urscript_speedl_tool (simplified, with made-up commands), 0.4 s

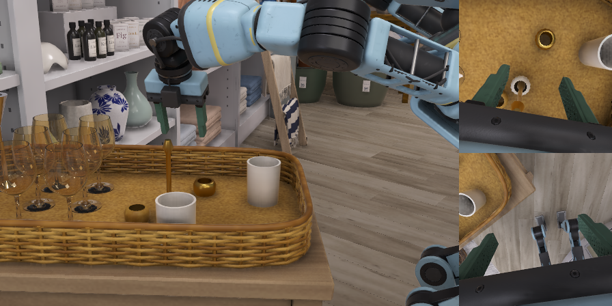R 191 173 1270, 0 100 0, 43 0 90, 110. L -89 304 1053, 9 94 32, 97 0 -26, 68. Camera 483, 0 32 95, 100 -1 0

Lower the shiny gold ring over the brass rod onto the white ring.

right: speedl(in_tool([0.000, 0.000, 0.000, 0.00, 0.00, 0.00]), a=5)
right: rq_move(0)
left: speedl(in_tool([0.086, 0.047, 0.194, 0.13, 0.37, -0.30]), a=5)
left: rq_move(96)
